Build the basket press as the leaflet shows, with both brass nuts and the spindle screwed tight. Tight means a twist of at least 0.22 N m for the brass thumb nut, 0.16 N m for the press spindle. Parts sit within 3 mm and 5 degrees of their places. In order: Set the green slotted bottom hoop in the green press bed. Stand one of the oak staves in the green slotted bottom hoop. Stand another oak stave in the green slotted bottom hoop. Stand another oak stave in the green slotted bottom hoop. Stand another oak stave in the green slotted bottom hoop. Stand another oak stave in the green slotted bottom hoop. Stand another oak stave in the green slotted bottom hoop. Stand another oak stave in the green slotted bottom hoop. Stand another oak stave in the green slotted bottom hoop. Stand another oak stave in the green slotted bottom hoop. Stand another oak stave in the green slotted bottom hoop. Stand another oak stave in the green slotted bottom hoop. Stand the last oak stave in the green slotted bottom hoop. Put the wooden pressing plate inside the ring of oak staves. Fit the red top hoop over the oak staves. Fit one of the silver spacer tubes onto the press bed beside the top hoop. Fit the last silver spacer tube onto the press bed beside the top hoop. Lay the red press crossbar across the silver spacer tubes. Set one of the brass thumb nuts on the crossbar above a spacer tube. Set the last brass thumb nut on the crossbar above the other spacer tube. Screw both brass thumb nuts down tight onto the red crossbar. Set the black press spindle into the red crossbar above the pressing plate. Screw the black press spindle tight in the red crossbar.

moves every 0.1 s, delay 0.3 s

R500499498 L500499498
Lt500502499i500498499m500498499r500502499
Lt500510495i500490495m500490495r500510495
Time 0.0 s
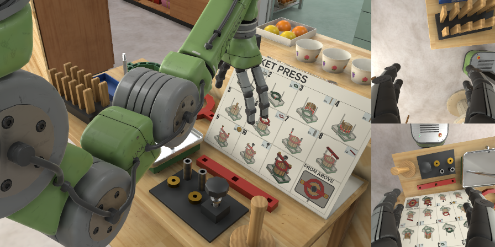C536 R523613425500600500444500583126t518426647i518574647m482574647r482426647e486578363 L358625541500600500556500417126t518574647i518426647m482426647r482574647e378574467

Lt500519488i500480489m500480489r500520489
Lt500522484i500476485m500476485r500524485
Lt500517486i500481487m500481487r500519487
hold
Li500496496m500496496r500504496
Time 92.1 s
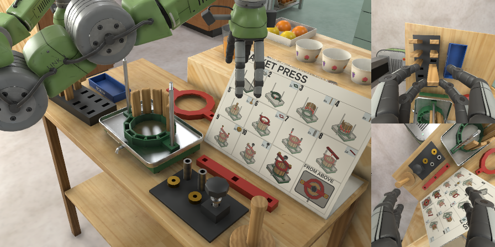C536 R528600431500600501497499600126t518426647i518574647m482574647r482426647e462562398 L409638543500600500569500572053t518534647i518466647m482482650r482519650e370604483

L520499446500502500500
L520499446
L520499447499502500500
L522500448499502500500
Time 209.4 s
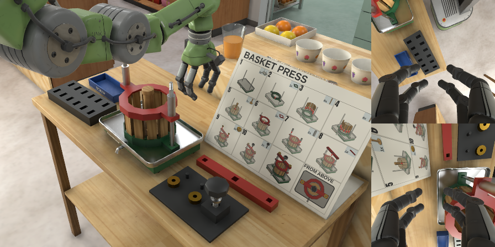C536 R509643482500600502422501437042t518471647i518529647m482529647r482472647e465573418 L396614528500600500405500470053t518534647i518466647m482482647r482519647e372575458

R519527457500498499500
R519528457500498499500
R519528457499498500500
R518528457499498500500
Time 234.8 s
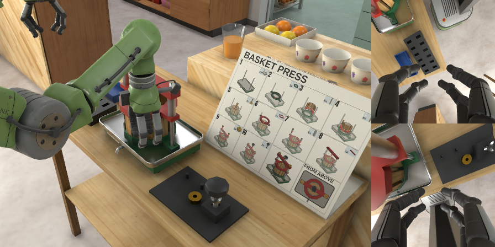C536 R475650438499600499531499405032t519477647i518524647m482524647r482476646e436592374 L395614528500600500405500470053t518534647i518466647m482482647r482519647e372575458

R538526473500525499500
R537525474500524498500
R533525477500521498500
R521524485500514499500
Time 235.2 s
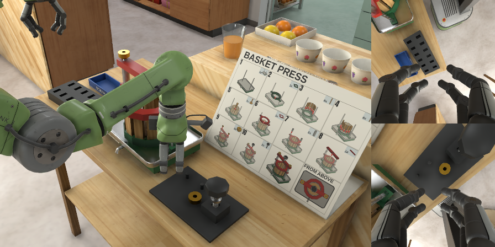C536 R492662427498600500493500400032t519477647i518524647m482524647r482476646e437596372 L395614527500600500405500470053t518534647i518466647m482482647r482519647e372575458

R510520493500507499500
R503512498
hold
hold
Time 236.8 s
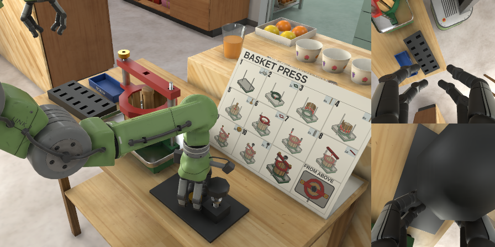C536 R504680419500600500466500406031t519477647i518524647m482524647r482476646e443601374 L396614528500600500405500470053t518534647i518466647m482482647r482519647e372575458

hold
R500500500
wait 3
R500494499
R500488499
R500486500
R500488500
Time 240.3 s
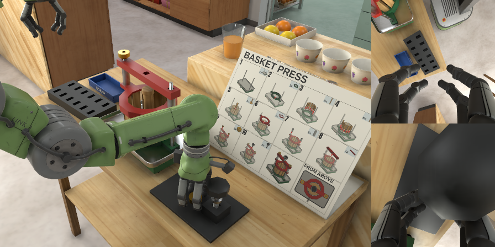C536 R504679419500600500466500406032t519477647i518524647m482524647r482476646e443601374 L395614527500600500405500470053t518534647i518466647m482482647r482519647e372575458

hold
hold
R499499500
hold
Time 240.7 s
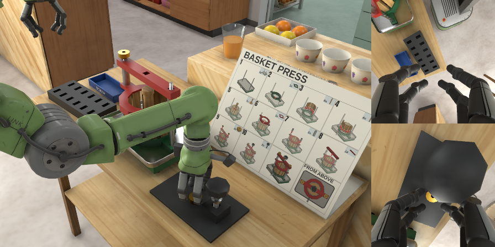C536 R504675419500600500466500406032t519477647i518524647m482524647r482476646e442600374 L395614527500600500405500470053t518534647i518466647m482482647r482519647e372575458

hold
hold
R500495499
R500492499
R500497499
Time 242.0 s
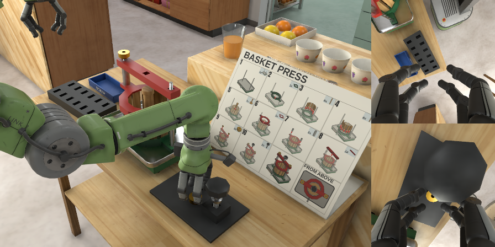C536 R504675419500600500466500406032t519477647i518524647m482524647r482476646e442600374 L396614527500600500405500470053t518534647i518466647m482482647r482519647e372575458

R500511499
R500506500
hold
hold
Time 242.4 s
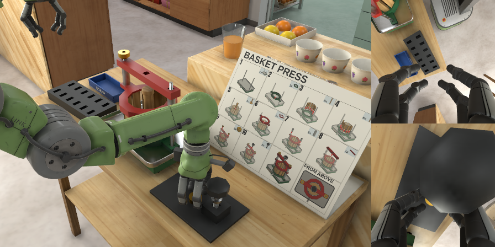C536 R504679419500600500466500406032t519477647i518524647m482524647r482476646e443601374 L395614527500600500405500470053t518534647i518466647m482482647r482519647e372575458

hold
R500494499
R500488499
R500486499
R499488499
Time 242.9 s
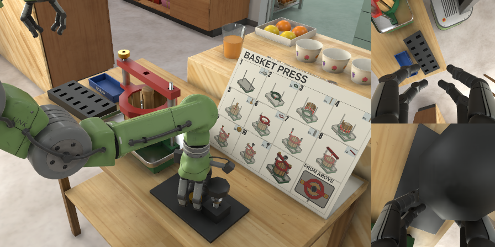C536 R504680419500600500466500406032t519477647i518524647m482524647r482476646e443601374 L395614527500600500405500470053t518534647i518466647m482482647r482519647e372575458

R499493499
hold
hold
hold
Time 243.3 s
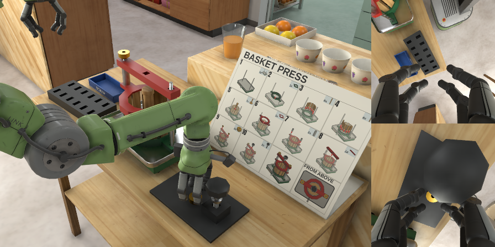C536 R504675419500600500466500406032t519477647i518524647m482524647r482476646e442600374 L395614527500600500405500470053t518534647i518466647m482482647r482519647e372575458

hold
R500495499
R500491499
R500497500
R499506499
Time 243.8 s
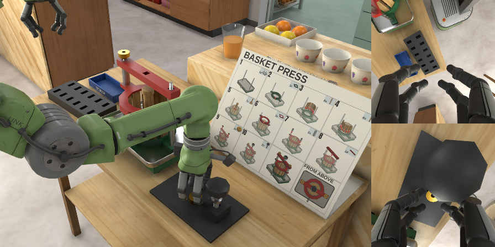C536 R504674419500600500466500406032t519477647i518524647m482524647r482476646e442600374 L396614527500600500405500470053t518534647i518466647m482482647r482519647e372575458

R499506499
hold
hold
hold
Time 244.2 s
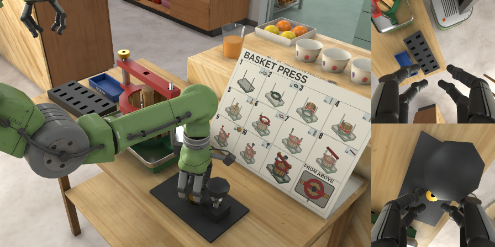C536 R504674419500600500466500406032t519477647i518524647m482524647r482476646e442600374 L395614527500600500405500470053t518534647i518466647m482482647r482519647e372575458

R500506499500499500500
R500512499
R499513499
R500511499
R500506499
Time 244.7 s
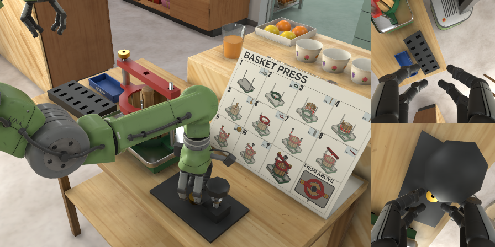C536 R504675419500600500467500406032t519477647i518524647m482524647r482476646e443600374 L395614527500600500405500470053t518534647i518466647m482482647r482519647e372575458

hold
hold
hold
R500494499
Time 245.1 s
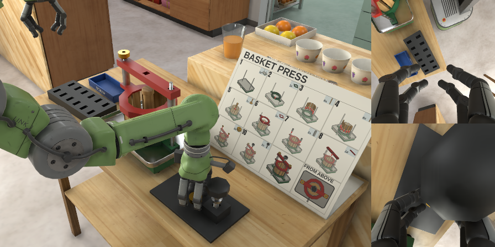C536 R504680419500600500467500406031t519477647i518524647m482524647r482476646e443601374 L396614528500600500405500470053t518534647i518466647m482482647r482519647e372575458

R500489499
R500486499
R500487499
hold
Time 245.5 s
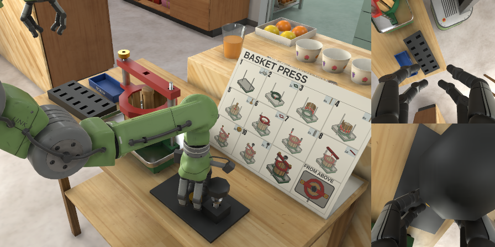C536 R504679419500600500467500406031t519477647i518524647m482524647r482476646e443601374 L395614527500600500405500470053t518534647i518466647m482482647r482519647e372575458

R499498499500500501500
hold
R500499500
hold
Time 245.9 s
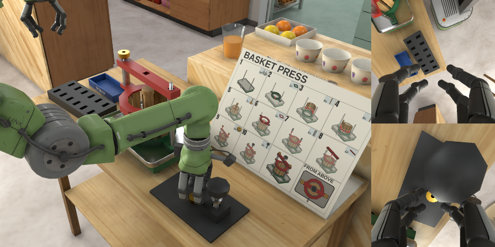C536 R504675419500600500467500406031t519477647i518524647m482524647r482476646e442600374 L395614527500600500405500470053t518534647i518466647m482482647r482519647e372575458

hold
hold
Rt500502500i500497500m500498500r500503500
hold
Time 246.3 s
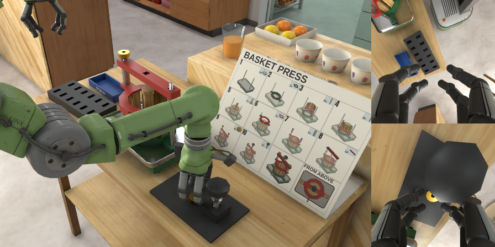C536 R504674419499600500467500406031t519477647i518524647m482524647r482476646e443600374 L396614527500600500405500470053t518534647i518466647m482482647r482519647e372575458

Rm500498500
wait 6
R500501499500503500500
R500502499500507500500
R500503499500510500500
R500504499500512499500
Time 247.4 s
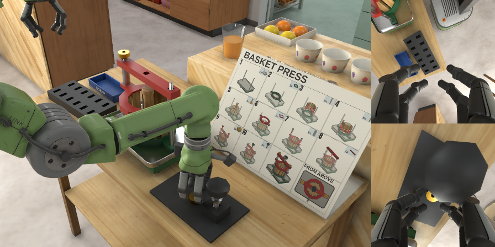C536 R504675419499600500467500406027t519478647i518521647m482521646r482479646e443600374 L396614527500600500405500470053t518534647i518466647m482482647r482519647e372575458

R500505500500512499500
R500506500500509500500
R500509499500505500500
R499509499
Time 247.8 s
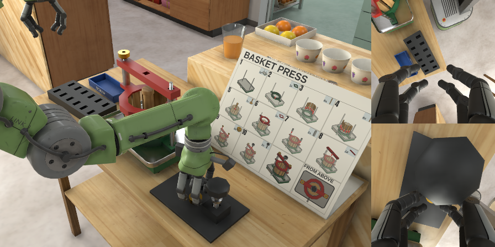C536 R504676419500600500454500411027t519478647i518521647m482521646r482479646e443600374 L396614527500600500405500470053t518534647i518466647m482482647r482519647e372575458

R499506499
hold
hold
hold
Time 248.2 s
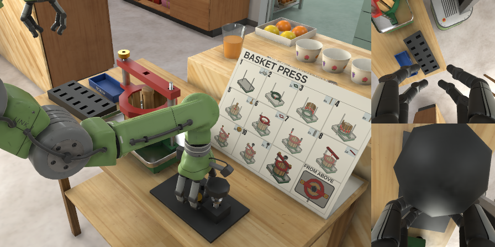C536 R504680419500600500446499416027t519479647i518521647m482521646r482479646e443601374 L396614527500600500405500470053t518534647i518466647m482482647r482519647e372575458

Rt500509500i500492500m500492500r500508500
hold
Rm500493500
Rr500503500
Rm500496500
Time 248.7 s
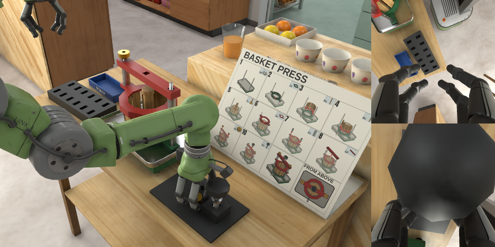C536 R504680419500600500447500415023t519481647i518520647m482520647r482480646e443601374 L395614527500600500405500470053t518534647i518466647m482482647r482519647e372575458

Rt499501499i500498499m500495499
Ri500497500m500494499r500502500
Ri500496499m500494498r500503499
Rt499502500i500496500r500505500
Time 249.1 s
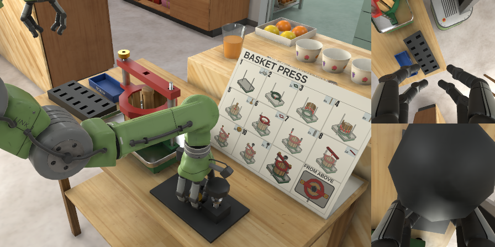C536 R504680419500600500447500415011t519487647i518514647m482514647r482486647e443601374 L396614527500600500405500470053t518534647i518466647m482482647r482519647e372575458

Rt499503500r500506499
hold
hold
R499488499 L509499495500492500500t500497500i500503500m500494500r500505500
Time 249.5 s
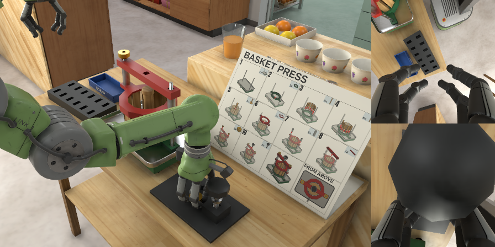C536 R504680419500600500447500415010t518486647i518512647m482512647r482486647e443601374 L396614527500600500405500470053t518534647i518466647m482482647r482519647e372575458

R499475500 L520499491500483500500t500492500i500508500e504498497
R499460501500498500500e499493500 L531499487500474500500t500497499i500505499m500500498r500500498e507501499
R499451503500496500500e499491500 L539498484500467500500t500487497i500519495m500518493r500482493e509502500
R497447507500491500500e500495501 L543498482500464500500t500496500i500503500m500498500r500502500e511498500
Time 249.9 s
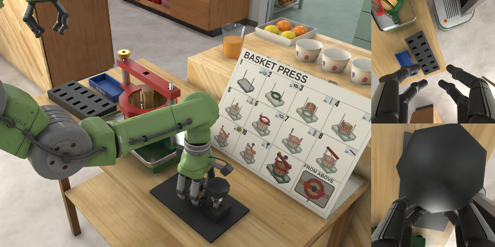C536 R504677419500600500447500415010t518486647i518512647m482513647r482487648e443601374 L398614526500600500408500462050t518533647i518467647m482479647r482521647e373575458

R495447513500484501500e502497503 L544498482500463499500t500497501i500501501e512496501
R492450520499477501500e505498506 L544499482500463499500e514497502
R491452525499472501500e507496509 L544498483500463499500i500499501e516496504
R490456530499467501500e508495511 L544498483500462499500e517495504
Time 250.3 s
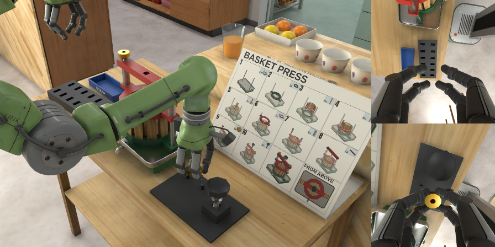C536 R503656421501600500455501411010t518487647i518512647m482513647r482487648e442598374 L415614519499600500436499423029t518523646i518478645m482484645r482516645e376575457

R489460533499464501500e508494513 L544498483500462499500e519495504
R488462534499462501500e508493514 L544498482500463499500e521495505
R487464534499461501500 L543499482500464499500
R487466534499461501500 L537500485500469499500
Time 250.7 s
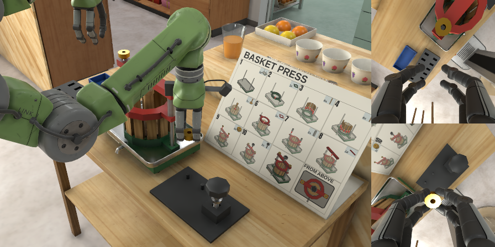C536 R500637432501600501497501400010t518487647i518512647m482513647r482487648e445596379 L434613512499600500486499401032t518524647i518476647m482476646r482523647e383573458

R487466533500461501500 L528502488500475499500
R487466532500462501500 L515509493501485499500
R487468531500463500500 L505517497
R488480527501469500500 L500519499500499499500
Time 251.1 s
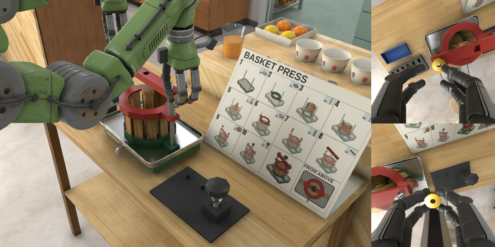C536 R494622447501600500552499415010t518487647i518512647m482513647r482487648e449588389 L452613505499600499535500406032t518524647i518476647m482476646r482524647e392569460

R491495520501476500500 L498517499
R495508511500486500500 L498510500
R498515505500494500500
R499511501501498500500
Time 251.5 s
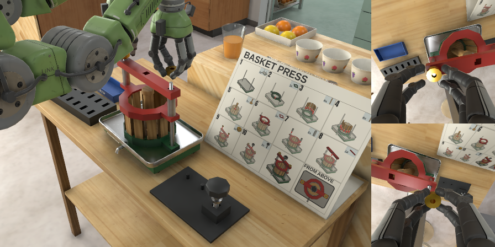C536 R490612460500600500587500450010t518487647i518512647m482513647r482487648e451576398 L455620504500600499543500410032t518524647i518476647m482476646r482524647e393571460

R500504498 L500499498
hold
hold
R499499499
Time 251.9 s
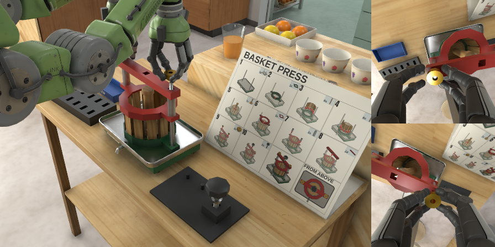C536 R489617463500600500591500459010t518487647i518512647m482513647r482487648e451578400 L455622504500600499543500410032t518524647i518476647m482476646r482524647e393573460

hold
hold
hold
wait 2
L500499498
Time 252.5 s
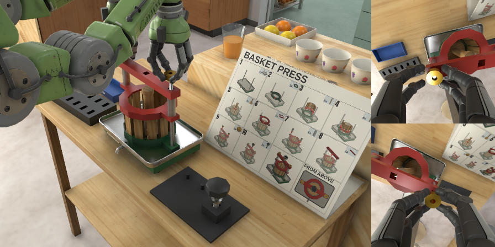C536 R489617462500600500591500459010t518487647i518512647m482513647r482487648e451578399 L455622504500600500543500410032t518524647i518476647m482476646r482524647e393573459

hold
R499499499
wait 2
R499502498501500501500
R499505498
R500507498501500500500
R500507499e499501498
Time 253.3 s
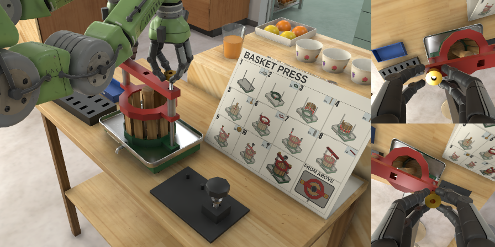C536 R489617462500600500591500459010t518487647i518512647m482513647r482487648e451578399 L455622504500600500543500410032t518524647i518476647m482476646r482524647e393573459

R499508499e499499498 Le501499501
R499506499e499501500
R499504499e500503500
hold
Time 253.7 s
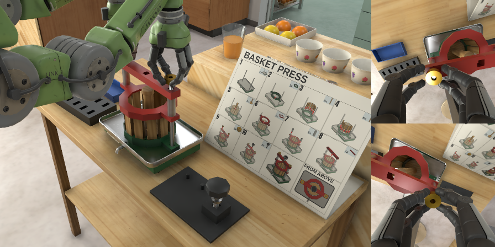C536 R489620462500600501591501459010t518487647i518512647m482513647r482487648e451580398 L455622504500600499543500410032t518524647i518476647m482476646r482524647e393572459

hold
hold
R499501499t501500500i500500499m500500499r500500499 Lt500495500i500506500m500505500r500494500
Rt500499500i500499500m500499500r500500501 Lt500489500i500511500m500511500r500489500
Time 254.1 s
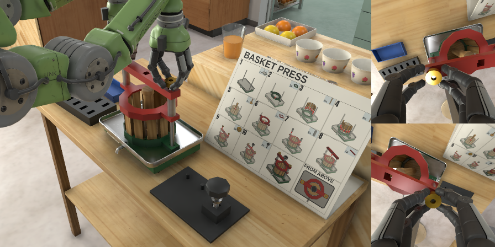C536 R489622462500600501591501459010t518487647i518512647m482513647r482487647e450580398 L455622504500600500543500410032t518524647i518476647m482476646r482524647e393573459

Ri500501500m500501500r500499500 Lt500496499i500506499m500506499r500494499
Lt500485494i500522491m500521491r500479491
Lt500496500i500504500m500503500r500496500
Rm500499500 Lt500501500i500499501m500499501r500500501
Ri500499500 Lt500489495i500515493m500517493r500482492
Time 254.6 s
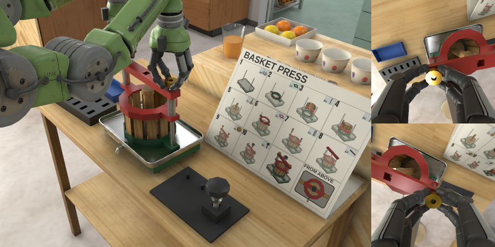C536 R489622462500600501591501459012t518486647i518513648m482514647r482486648e450580398 L455622504500600500543500410016t518516646i518485646m482485646r482515646e393573459

Lt500476487i500532480m500534480r500466479
R499499499500504500500 L499499500500504500500t500473484i500536475m500537474r500462473
R499499499500511500500 L499498499500511500500t499476485i500534477m500535476r500463475
R499499499500525500500e501498501 L500497499500524499500t498485491i500528481m500527482r500468479
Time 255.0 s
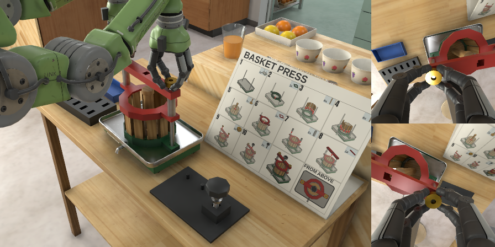C536 R489622462500600501591501459012t518486647i518514648m482515647r482486647e450580398 L455622504500600499543500410007t519513645i518490644m482489645r482512645e393573459

R499499499500541500500t500501500m500498499r500501500 L500497498500539499500t497488493i500526484m500523485r500470482
R498499498500552500500m500497499 L500497498500549499500t497489494i500524485m500522486r500472483
R499499498500555500500e501504502 L500497498500552500500t498490494i500523486m500521487r500473484e503510502
R499499499500555500500m500496499 L499497497501553500500t498491495i500522487m500520488r500474485
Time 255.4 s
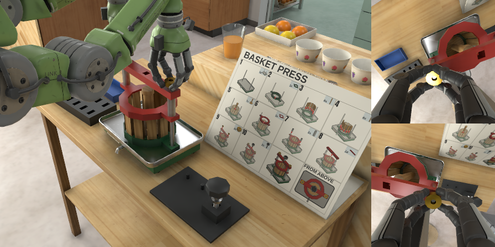C536 R489622462500600501577501436012t518485647i518513648m482516648r482486647e450580398 L455622504500600499518499402000t521504641i518493643m482495642r482510644e393574460

R499499498500555500500t500501499e501501502 L499497497500552499500i500521488m500519489r500475486
R498499498500556500500m500495499 L499498498500552499500t498492496i500521489m500518490r500476487
R498499498500556500500e501498502 L498498498500552499500t498493496i500520489r500477488
R499499499500555500500 L498498498500552500500i500519489m500517490r500478488
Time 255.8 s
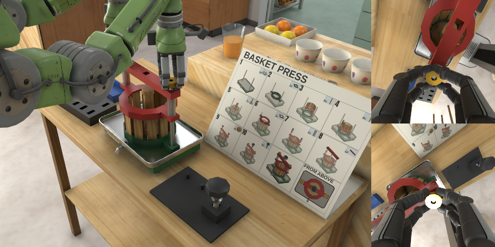C536 R489622462500600500507500400012t518485648i518513648m482516648r482487647e450582398 L455622504500600500445500417000t521505642i518493643m482494643r482510644e394578460

R499499499499555500500t500503499m500496498e502497503 L498498498500552500500t498494496i500518490m500516491r500479489e502499502
R499499499499556500500e501497503 L498498499500552500500t498495497i500517491m500515492r500480490
R499499499500556499500e501497502 L498498499500552500500i500516491m500514492r500481490e501498501
R499499499500555499500 L497498499500552500500t498495497
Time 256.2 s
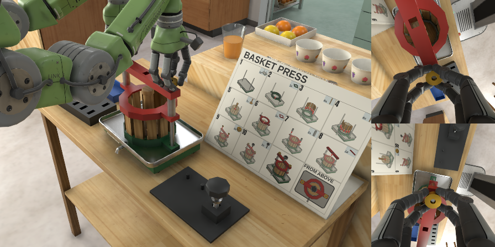C536 R489622462500600500432500427013t518485647i518513648m482514648r482486648e450582398 L455622504500600500402500479000t521505642i518493643m482494643r482510644e395581460

R499499499500555500500t499504500m500496499e502499502 L498498500500552500500e501496501
R499499499500555500500e502498502 L498498500500551500500
R499499499500556500500t499504499e501498501 L498498500500552500500i500517491m500515492r500480490e501498502
R499499499500555500500i500499499 L498498500500552500500
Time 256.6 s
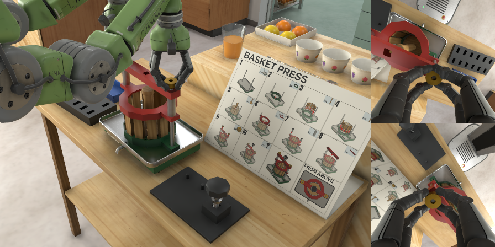C536 R489622462500600499400500501012t518485647i518513648m482514647r482486648e451582399 L455622503500600500415500553000t521505642i518493643m482494643r482510644e395581460

R499499499500555500500t500504498m500495498e501500500 L498498501500552500500e501498502
R498499499500556500500e500499500 L498498501500552500500
R498499499500556499500e500499500 L498498501500552500500
R499499499500555499500e500500500 L499498501500551500500
